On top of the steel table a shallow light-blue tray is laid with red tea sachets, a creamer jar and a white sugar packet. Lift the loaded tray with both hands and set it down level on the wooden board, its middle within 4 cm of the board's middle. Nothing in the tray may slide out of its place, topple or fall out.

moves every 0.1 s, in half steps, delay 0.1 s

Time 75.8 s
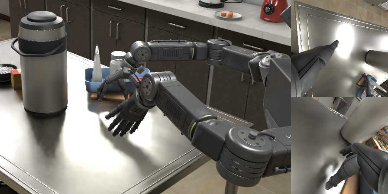C525 R478683644500599490401499485081t512490603i518588604m504590605r488591602l476588586e574642666 L491639543475520595537412528024t547413562i522381583m504371585r485378582l466397571e557621450

R553414418
R544428431
R531450451
R518472471
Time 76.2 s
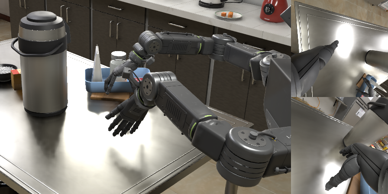C525 R486670631500599490401498485081t513489603i518588604m504590605r489591602l476588586e577638668 L491639543475520595537412528024t547413562i522381583m504371585r485378582l466397571e557621450

hold
hold
hold
hold
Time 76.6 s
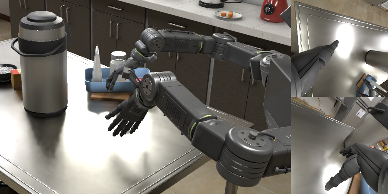C525 R487668629500599490401499485081t513489603i518588604m504590605r489591602l476588586e578637668 L491640543475520595537412528024t547413562i522381583m504371585r485378582l466397571e557621450

hold
hold
hold
hold
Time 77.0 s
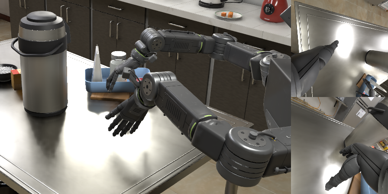C525 R487668629501599490401499485081t513489603i518588604m504590605r489591602l476588586e578637668 L491639543475520595537412528024t547413562i522381583m504371585r485378582l466397571e557621450

hold
hold
hold
hold
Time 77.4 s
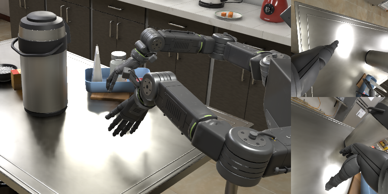C525 R487668629501599490401499485081t513489603i518588604m504590605r489591602l476588586e578637668 L491639543475520595537412528024t547413562i522381583m504371585r485378582l466397571e557621450

hold
hold
hold
hold
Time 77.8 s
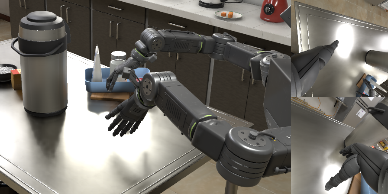C525 R487668629501599490401499485081t513489603i518588604m504590605r489591602l476588586e578637668 L491639543475520595537412528024t547413562i522381583m504371585r485378582l466397571e557621450

done
